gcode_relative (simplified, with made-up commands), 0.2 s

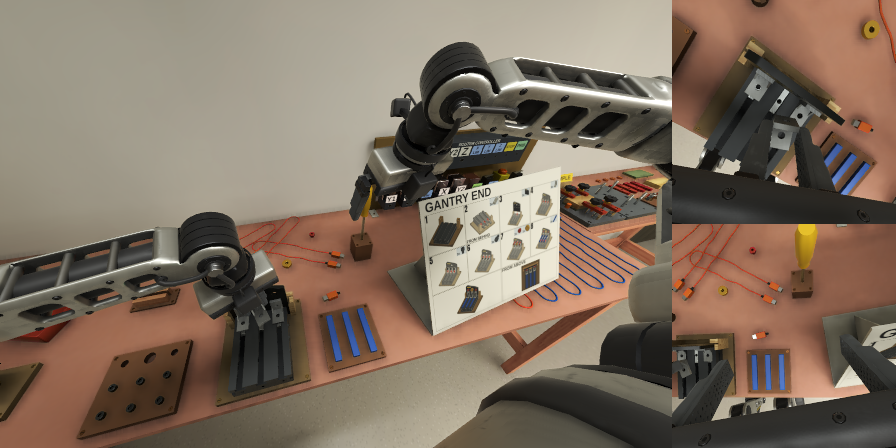R 387 -251 311, 37 0 -93, 0 -100 0, 110. L 394 16 148, 19 -4 -98, 20 -98 8, 24. Base. Camera 118 -35 546, 70 -31 -64, -41 -91 0

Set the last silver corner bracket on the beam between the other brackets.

T2 G91 G1 X2.6 Y3.7 Z-12.3 A3.2 B-0.8 C-13.1 S22.9
